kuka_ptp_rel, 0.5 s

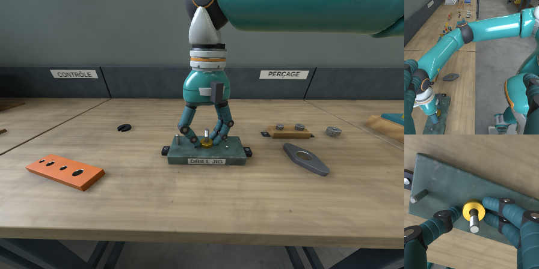R joints 79 28 -66 87 -104 91 -40, 454 -7 891, 1 2 -100, 39 -92 -1, 26, tips 0 -21 145, 12 22 146, -12 22 146. L joints 57 48 5 129 -65 80 -96, 299 73 1250, 1 -92 -39, -100 1 -5, 126, tips 0 75 145, 12 -74 147, -12 -74 147. Torso joints 486. Base. Head 0 32. Camera 198 0 1065, 85 0 -53, 0 -100 0

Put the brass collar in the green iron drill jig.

R: GRIP(44.0)
R: SET_thumb({thumb_x 0.0, thumb_y -4.9, thumb_z 0.0})
R: SET_index({index_x 0.0, index_y 5.7, index_z 0.7})
R: SET_middle({middle_x 0.0, middle_y 7.4, middle_z 0.8})
L: PTP_REL {A1 0.03, A2 -0.01, A3 -0.06, A4 0.00, A5 -0.03, A6 -0.02, A7 0.02}
